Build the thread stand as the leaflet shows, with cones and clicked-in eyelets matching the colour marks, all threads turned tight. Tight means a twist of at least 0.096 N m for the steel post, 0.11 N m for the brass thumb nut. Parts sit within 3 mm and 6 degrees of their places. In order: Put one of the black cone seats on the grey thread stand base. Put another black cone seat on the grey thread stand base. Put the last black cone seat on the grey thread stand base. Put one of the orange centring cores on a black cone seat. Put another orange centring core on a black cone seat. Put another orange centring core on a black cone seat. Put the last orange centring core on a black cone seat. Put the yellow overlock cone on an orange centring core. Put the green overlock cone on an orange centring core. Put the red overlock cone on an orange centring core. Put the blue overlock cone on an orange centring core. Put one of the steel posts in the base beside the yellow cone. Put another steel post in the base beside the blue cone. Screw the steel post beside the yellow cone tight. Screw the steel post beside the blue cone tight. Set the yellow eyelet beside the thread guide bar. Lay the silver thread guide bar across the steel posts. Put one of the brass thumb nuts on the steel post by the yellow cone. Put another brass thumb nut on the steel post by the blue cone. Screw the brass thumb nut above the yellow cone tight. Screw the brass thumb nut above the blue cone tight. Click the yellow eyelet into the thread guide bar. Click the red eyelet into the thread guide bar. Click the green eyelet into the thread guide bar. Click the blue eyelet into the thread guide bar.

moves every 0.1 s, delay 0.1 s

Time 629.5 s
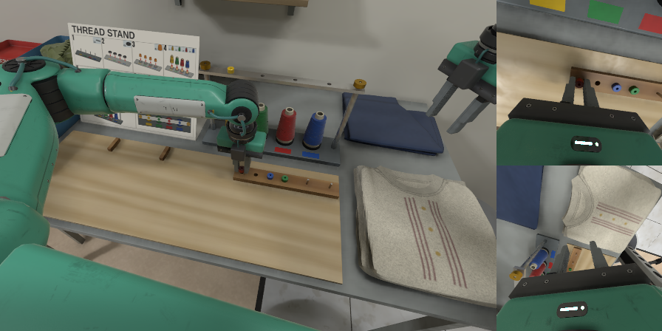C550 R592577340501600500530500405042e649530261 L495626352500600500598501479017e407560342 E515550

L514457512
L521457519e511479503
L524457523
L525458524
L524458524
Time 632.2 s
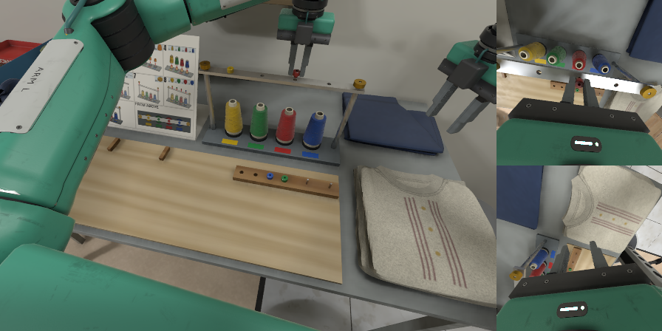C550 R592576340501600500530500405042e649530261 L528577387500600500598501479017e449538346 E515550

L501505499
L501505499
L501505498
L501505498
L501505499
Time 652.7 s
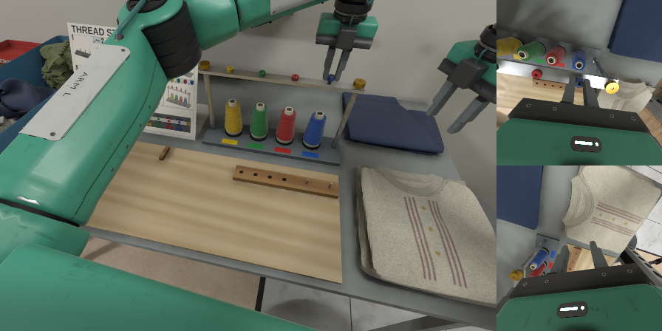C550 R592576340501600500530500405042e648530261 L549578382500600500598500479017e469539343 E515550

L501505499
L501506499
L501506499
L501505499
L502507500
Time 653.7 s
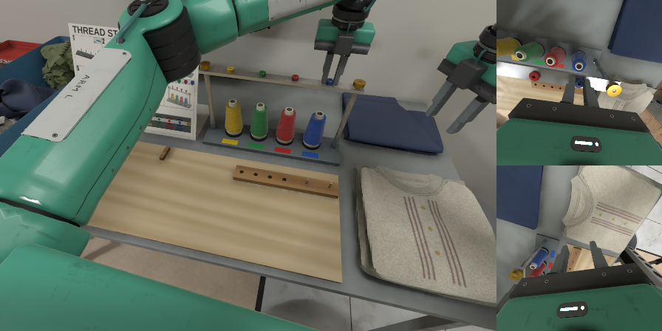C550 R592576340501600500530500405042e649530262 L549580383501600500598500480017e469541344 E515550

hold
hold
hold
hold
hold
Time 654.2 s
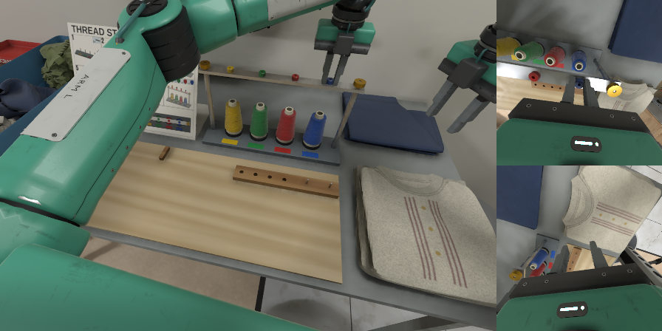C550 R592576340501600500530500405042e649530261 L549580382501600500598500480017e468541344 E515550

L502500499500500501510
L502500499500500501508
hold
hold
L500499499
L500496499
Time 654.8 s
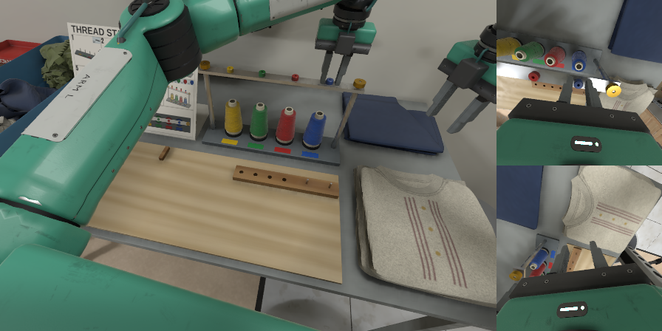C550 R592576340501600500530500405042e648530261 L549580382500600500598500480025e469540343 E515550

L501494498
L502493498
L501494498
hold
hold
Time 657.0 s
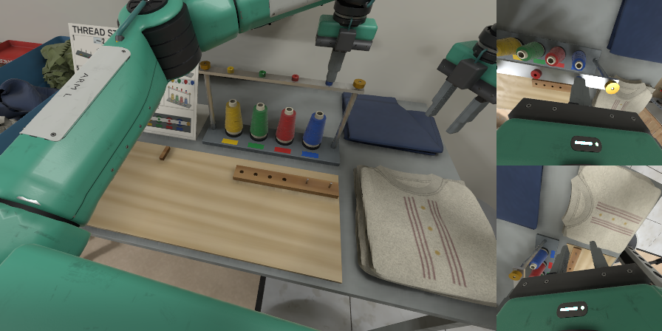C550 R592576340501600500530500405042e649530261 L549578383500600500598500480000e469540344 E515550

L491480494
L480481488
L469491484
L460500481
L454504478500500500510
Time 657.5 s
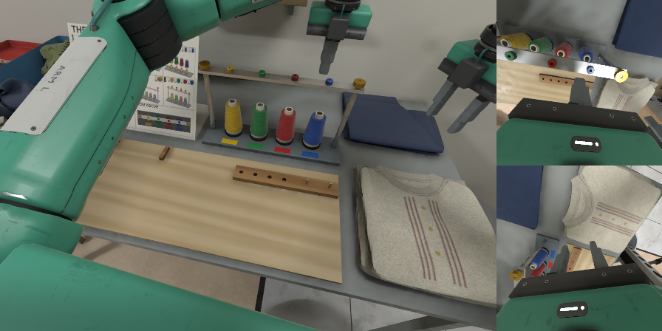C550 R592576340500600500530500405042e648530261 L538571377500600500598500479000e453537346 E515550

L452505476
L452505476499500501536e438505499
L452505476499500501500e436494492
L453505476499500500529e435495488
L453504476
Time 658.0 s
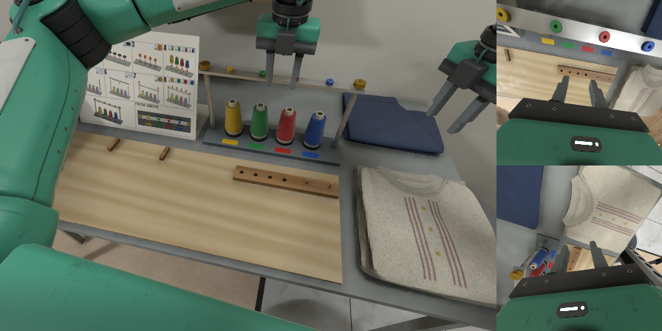C550 R592576340500600500530500405042e649530261 L514574366500600501598500479042e429536345 E515550

L452505477
L455505478
L459504479500500501500
L467503482
L475503486
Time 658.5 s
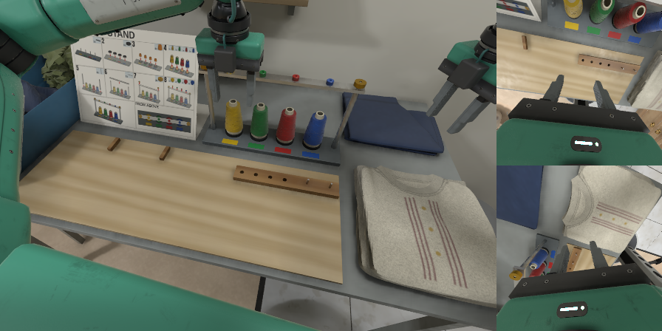C550 R592576340500600500530500405042e649530261 L487576353500600501598500479060e399539336 E515550

L482503491
L489502494
L496501496
L500500498
L501500499
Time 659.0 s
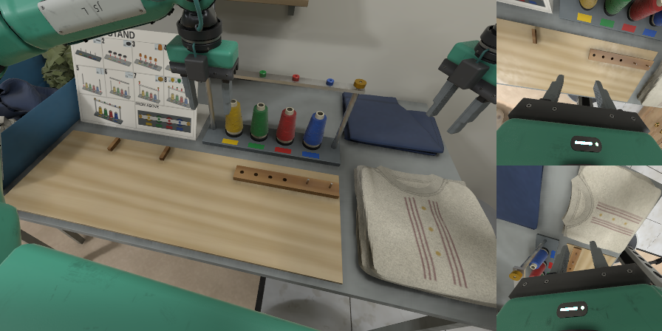C550 R593576340501600500530500405042e649530261 L479577350500600500598500479060e394540334 E515550

hold
hold
hold
hold
hold
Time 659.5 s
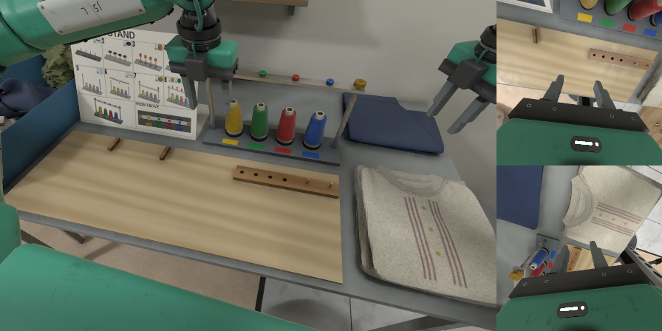C550 R592576340501600500530500405042e649530261 L479577350500600500598500479060e394540334 E515550

hold
hold
hold
hold
hold
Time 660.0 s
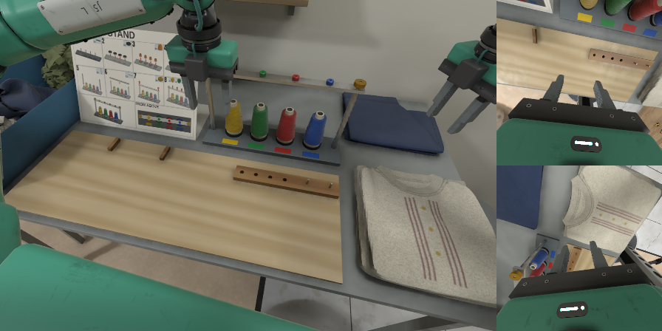C550 R592576340501600500530500405042e649530261 L479577350500600500598500479060e394540334 E515550

done
